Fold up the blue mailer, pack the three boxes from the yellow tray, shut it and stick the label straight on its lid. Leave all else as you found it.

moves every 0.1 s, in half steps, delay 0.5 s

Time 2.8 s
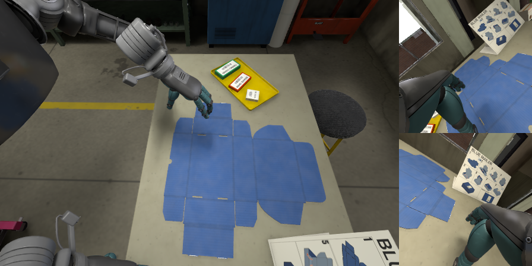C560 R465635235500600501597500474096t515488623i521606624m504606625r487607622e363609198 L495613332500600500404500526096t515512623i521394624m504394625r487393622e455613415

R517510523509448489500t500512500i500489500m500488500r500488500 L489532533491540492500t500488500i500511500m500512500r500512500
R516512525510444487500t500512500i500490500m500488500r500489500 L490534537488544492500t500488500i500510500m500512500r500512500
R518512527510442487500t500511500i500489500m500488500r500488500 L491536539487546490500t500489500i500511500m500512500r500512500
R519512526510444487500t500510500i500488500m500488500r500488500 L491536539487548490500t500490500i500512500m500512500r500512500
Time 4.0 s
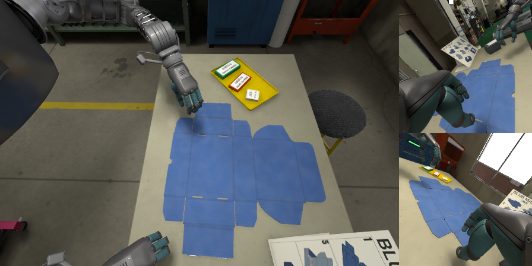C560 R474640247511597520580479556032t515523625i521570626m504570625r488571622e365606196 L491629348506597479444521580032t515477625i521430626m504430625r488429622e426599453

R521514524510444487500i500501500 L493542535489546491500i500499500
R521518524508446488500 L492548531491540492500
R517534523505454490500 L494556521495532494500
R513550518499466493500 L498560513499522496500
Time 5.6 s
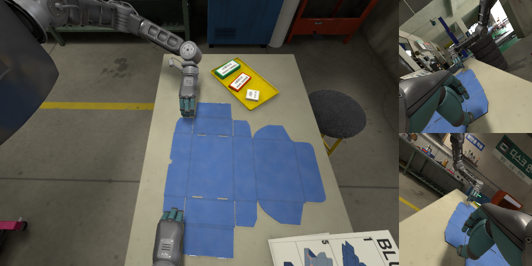C560 R482655259503593538506462592030t515524625i521569626m504569625r488570622e395619213 L489655362498593463506537593030t515476625i521431626m504431625r488430622e421608450

hold
L500502500
hold
R500500500
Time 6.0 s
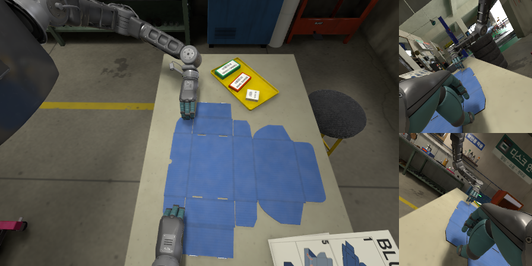C560 R483660262503593538506462592030t515524625i521569626m504569625r488570622e395620215 L488660361498593463506537593030t515476625i521431626m504431625r488430622e420611448

R500500503 L500498497
R501498510 L499498493
R500498516 L500498487
R501498520 L500500482
R501500520 L499498480
R501496517 L499496483
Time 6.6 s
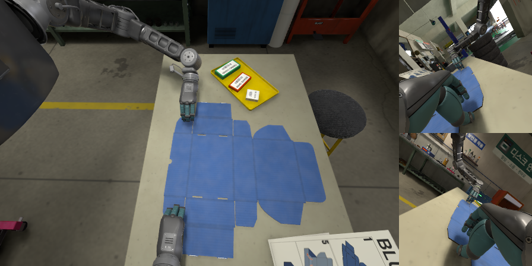C560 R483662263503593538506462592030t515524625i521569626m504569625r488570622e395621216 L488661360498593463506537593030t515476625i521431626m504431625r488430622e420611448

R500492513 L501490489
R499484508 L499484493
R500480503 L499478496
R500476500503500500500 L499476498497500500500
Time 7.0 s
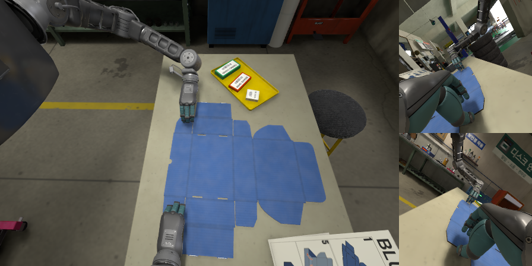C560 R483661266503593537506462592030t515524625i521569626m504569625r488570622e396621217 L488661357498593463506537593030t515476625i521431626m504431625r488430622e421613446

R500472503 L500474497496500501500
R500468506506500500500 L500470494494500500500
R501466510 L501466489494500500500
R501466517 L500464482
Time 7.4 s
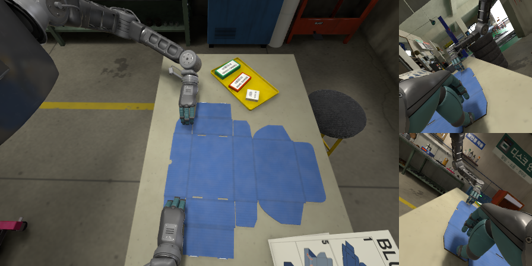C560 R483660268503593537506462592030t515524625i521569626m504569625r488570622e396621217 L488659355498593463506537593030t515476625i521431626m504431625r488430622e422612446

R502464524502500499500 L498464476
R503464531 L498464470
R502468533 L498468467
R502476530 L500476469
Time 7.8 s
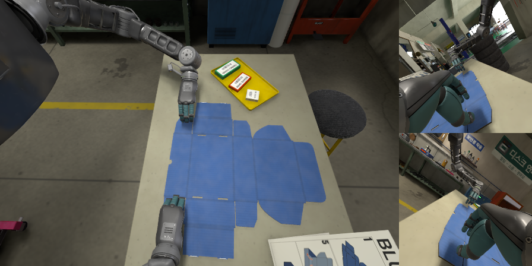C560 R483654269503592539506461592030t515524625i521569626m504569625r488570622e396621216 L488654355498592461506539592030t515476625i521431626m504431625r488430622e422611447

R501484520e507494499 L500486479
L499494490
R500498503
hold
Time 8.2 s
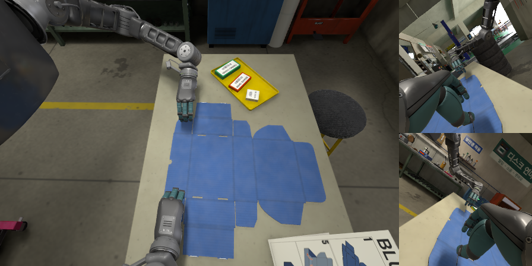C560 R484646274503591541506459591030t515524625i521569626m504569625r488570622e397620216 L488646349498591460506540591030t515476625i521431626m504431625r488430622e424611446

hold
R499510483498500501500 L501510517
R499522462 L501520536503500500500
R499536440496500501500 L501534557506498500500e481480524
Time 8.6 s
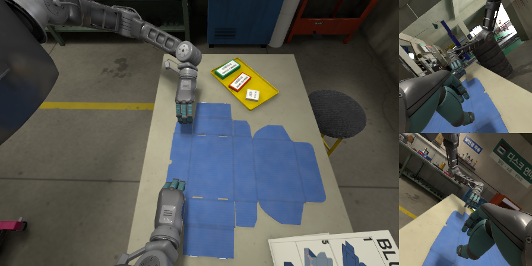C560 R484643277503591540506459591030t515524625i521569626m504569625r488570622e398620216 L488643346498591460506540591030t515476625i521431626m504431625r488430622e426611445

R498544433494498500500 L502544564e480480522
R499552443 L503554556503500500500
R499556462 L501558536503500500500
R499556483 L500554516
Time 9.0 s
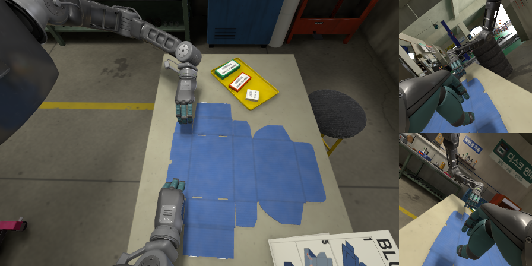C560 R484645275503592540506460591030t515524625i521569626m504569625r488570622e398619216 L488644348498591460506540591030t515476625i521431626m504431625r488430622e424611446

R500546494 L501546507
R500532500 L501532502
R502520499 L502520499
R500512500 L502512499
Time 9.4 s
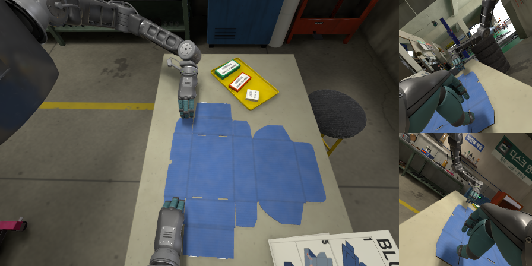C560 R484652265503592538505462592030t515524625i521569626m504569625r488570622e396619214 L488652358498592462505538592030t515476625i521431626m504431625r488430622e421608449

Lt499502500
Rt498496501
Lt498505501
Rt498494501 L496506498t498506501
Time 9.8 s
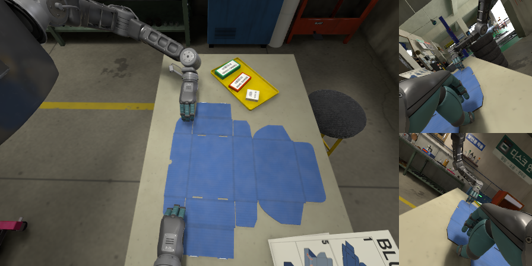C560 R483662263502592538505462592029t515525624i521569626m504569625r488570622e396620216 L488661360498593462505538593028t516475624i521431626m504431625r488430622e420611447

R497506505 L495504497t498507502
R495502510t498493501 L494504490t498508502
R496500517t498492501 L494504484t498508502
R497502521 L495506478t498507501
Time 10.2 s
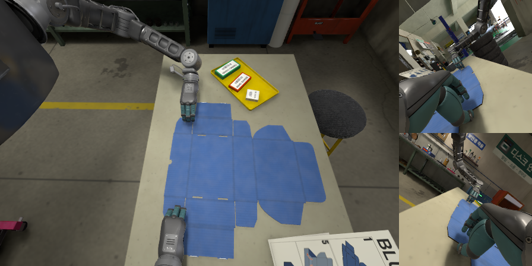C560 R484662262503593538505462593026t516528624i521569626m504569625r488570622e396621216 L489662360498593463505537593025t516471623i521431626m504431625r488430622e420612447

R498502523t499495501 L495506478t498506501
R497502521 L495506478t499505500
R497498515 L494500484
R497492508t500499500 L495494488t500502500
R497484505t501502500 L496484493
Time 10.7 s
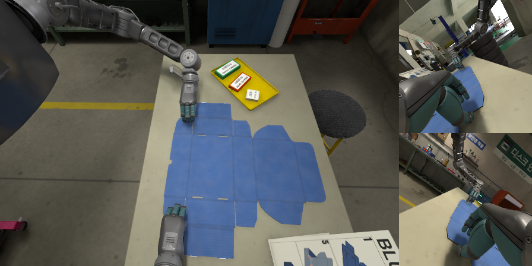C560 R484662264503593537505462593030t515524624i521569626m504569625r488570622e396621216 L489661359498593463505537593029t515475625i521431626m504431625r488430622e420612447

R498476504t501503500 L496476495497500500500t501497500
R501470504503500500500t501504500 L500472497494500500500t501496500
R501468504506500500500t501503499 L500470494493500501500t501496500
R501466510506500500500 L501466489
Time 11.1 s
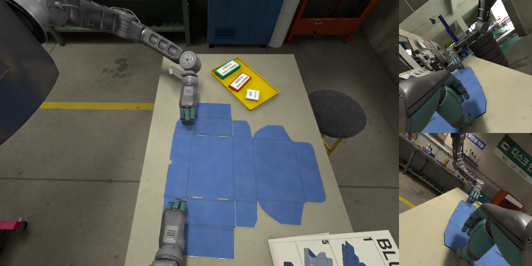C560 R484661267503593537505463593035t513520625i521569626m504569625r488570622e396621217 L488661356498593464505537593034t513480625i521431626m504431625r488430622e421613446

R501464517504500499500 L499464483497500500500
R501462526 L499464477t501499500
R502464533 L498464470
R502468533 L500468466
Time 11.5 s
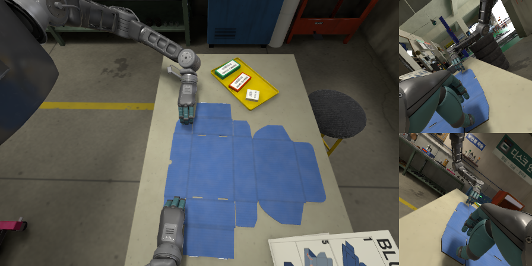C560 R484657268502592538505462592032t514522625i521569626m504569625r488570622e396621216 L488657355498592462505538592033t514479625i521431626m504431625r488430622e421612447

R502476530 L498474467
R500484521e506496498 L499484477
hold
hold
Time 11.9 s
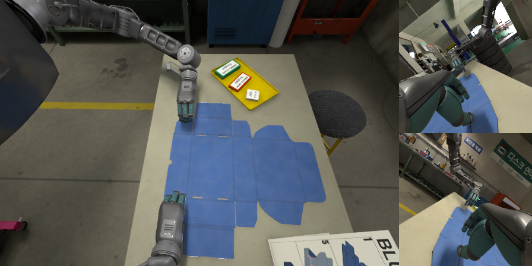C560 R484649272503591541505459591030t515524624i521569626m504569625r488570622e397620216 L487649351498591460505541591030t515476625i521431626m504431625r488430622e423611447

hold
hold
R500514479498500501500 L501514523e493488511
R498528454496500501500 L502528546503500500500e486484517
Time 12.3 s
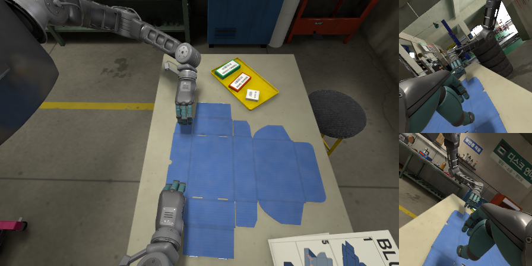C560 R484644277503591541505459591030t515524624i521569626m504569625r488570622e398620216 L487644345498591460505540591030t515476625i521431626m504431625r488430622e425612445

R497544432 L503546568506500500500e478484521
R496556430494500500500 L502556570506500500500e477490517
R497564447 L502564551
R498564476 L501562526
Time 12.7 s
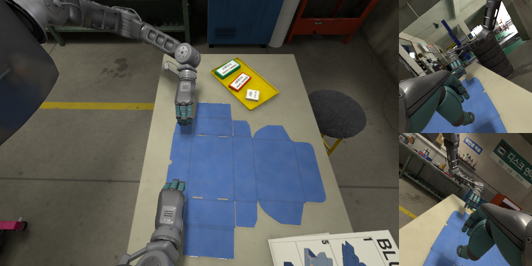C560 R484644277503591541505459591030t515524624i521569626m504569625r488570622e398620216 L487644345498591459505541591030t515476625i521431626m504431625r488430622e425612445

R500548500 L500548500
R500528513 L500528487502500499500
R503510519 L502510480
R501506520 L497508479
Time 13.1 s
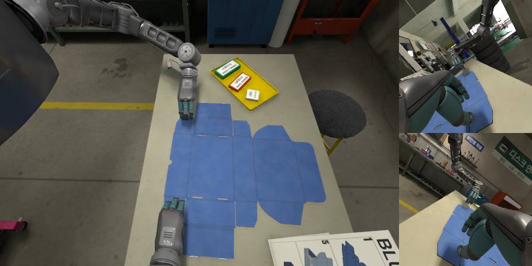C560 R483654264502593538506462592030t515524624i521569626m504569625r488570622e396619214 L488654358498592462505538592030t515476625i521431626m504431625r488430622e422609449

R498504520t500499501 L496508480t499502500
R497504515 L496508483t499502500
R498506513 Lt498501500
Lt498499500
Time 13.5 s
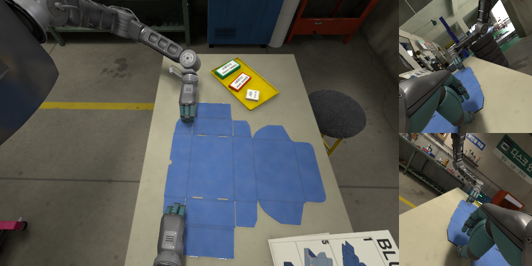C560 R483662264502593538505462592029t515525624i521569626m504569625r488570622e396621216 L488661358498593462505538592028t516474624i521431626m504431625r488430622e420612447

Rt499504500 L494512492t497497500
Rt499505500
Lt497496500
Rt499506500 Lt497495500
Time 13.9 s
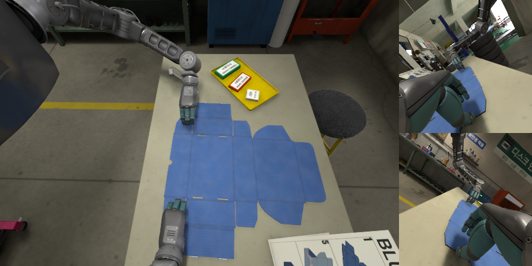C560 R484661267503593537505463593033t515521625i521569626m504569625r488570622e396621217 L489661356498593463505537593032t516478624i521431626m504431625r488430622e421613446

R495508510506500500500t498507499 L495510491494502502500t497494500
R496504511508500501500 L494508490493502501500
R495502510508500501500t499507499 L495504491490500501500t497494499
R497498508508500501500t499509499 L496502493490500501500t497492499
R498494507510498499500t500510498 L496498493490500501500
R498490507t500512498 L498492491t499490498
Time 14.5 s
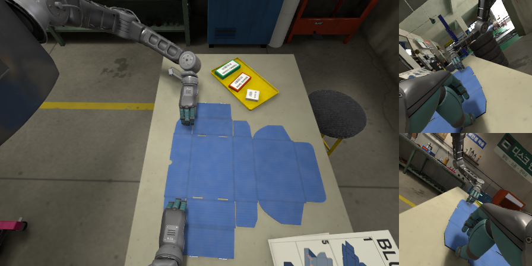C560 R484661267503593537506463593033t515522625i521569626m504569625r488570622e396621217 L488661355498593463505537593032t515478625i521431626m504431625r488430622e421613446

R501486507507500499500t501513498 L499488493494500500500t500488498
R501484507t502515497 L499484493494502500500
R501484507t502516497 L499484493494502500500t501485497
R499488508t502517497 L499488493t502484497
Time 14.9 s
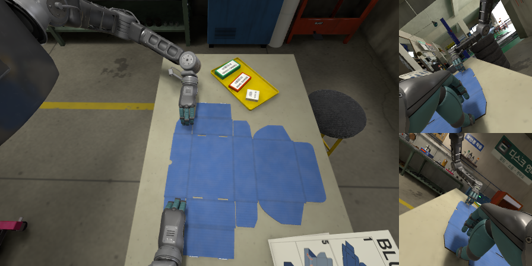C560 R484661267503592540506460591035t513519625i521569626m504569625r488570622e396622217 L488660355498592460505540592034t514480625i521431626m504431625r488430622e421613446

R499494508t502517496 L499492493t502482497
Rt503517496 Lt502482497
Rt503518496 Lt502481496
Rt503518496 Lt503480496
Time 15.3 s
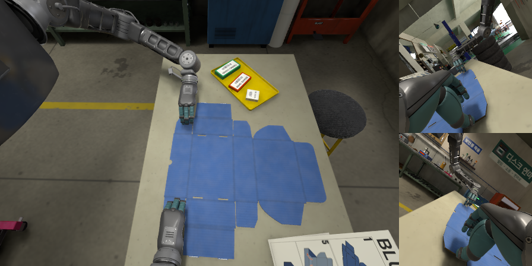C560 R484658267503591542506458590035t514519625i521569626m504569625r488570622e396622217 L488658355498591458505542590036t513482625i521431626m504431625r488430622e420614446

Rt503518496 Lt503479495
R499498511t503519496 L498498491t503478495
R498494513 L497494490t503478495
R499486514t504520496 L497486487t503478495
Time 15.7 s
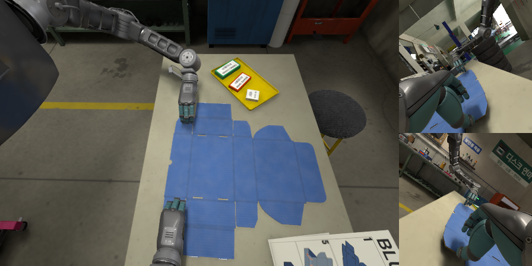C560 R484657267503591542506458590033t514521624i521569626m504569625r488570622e396621217 L488657355498591458505543590035t513481625i521431626m504431625r488430622e420613446

R499480517506498500500t504520495 L496478483t503477495
R498474523t504520495 L496472480t503476494
R498472528 L496470474
R497472534503498500500t503519495 L494470468t503476494
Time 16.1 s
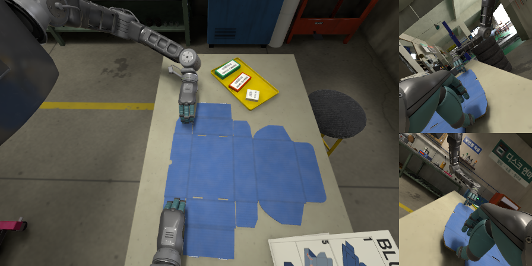C560 R484656267503591542506458590033t514521624i521569626m504569625r488570622e396621216 L488657355498591458505542590034t514480625i521431626m504431625r488430622e420613446

R497474539t503518496 L493474461
R497478542 L492478457
R494486539t502507499 L490488461
R494490526t501498502 L491490471t501501501
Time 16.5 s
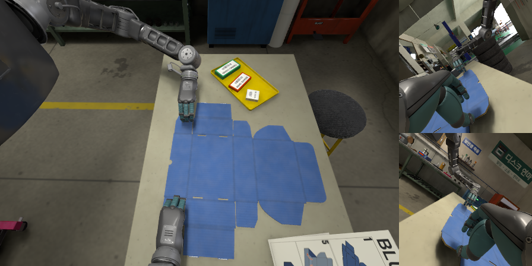C560 R484652269503590543506457590030t515524624i521569626m504569625r488570622e396621216 L488652354498591458505542591032t515478625i521431626m504431625r488430622e421612447

R497492515t500492503 L495492485t500507503
Rt498486504 Lt498516505
R503498500t498486503 Lt498517504
Lt499514503
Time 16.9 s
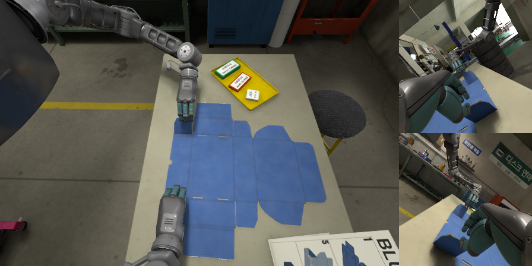C560 R484646275503590543505457590012t517542620i521569626m504569625r488570622e398621217 L488646347498590457506543590009t517455618i521431626m504431625r488430622e424612446

hold
R499498490t500498500 L502498512
R499494472498500501500 L504496526t500501500
R500504450497500500500t500499500 L503506547503500500500e488476523
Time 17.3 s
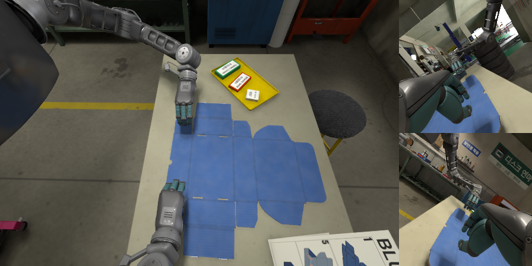C560 R484644277503590544505456590022t516532623i521569626m504569625r488570622e398621217 L487644345498590457506543590019t516465622i521431626m504431625r488430622e425613445

R498522436497500500500 L502524561
R498548439 L503548563503500500500
R496566449e492500494 L500568550
R498568473 L499570524
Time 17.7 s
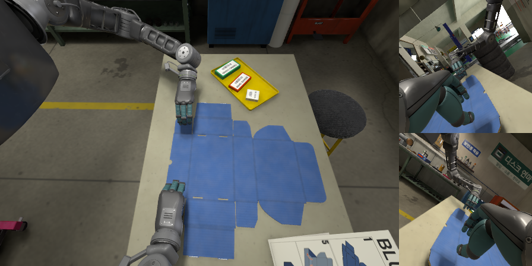C560 R484644275503590544506456590029t515525624i521569626m504569625r488570622e398621217 L488644347498590456506544590029t515475624i521431626m504431625r488430622e424612446

R500558494 L500558500
R503538519 L500534482498500501500
R503514531503500500500 L501512470497500500500
R501488538504500499500 L499486462
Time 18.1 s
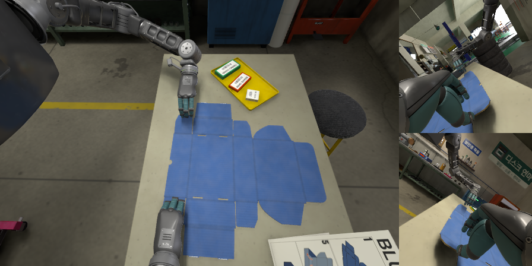C560 R484650265503590543506457590030t515525624i521569626m504569625r488570622e396620215 L488650357498591458506542590029t515475624i521431626m504431625r488430622e421609449

R501468538504500499500 L498468460497500500500
R502460543 L499460459497500500500
R503462547 L498464454497500500500
R503480553 L497480447
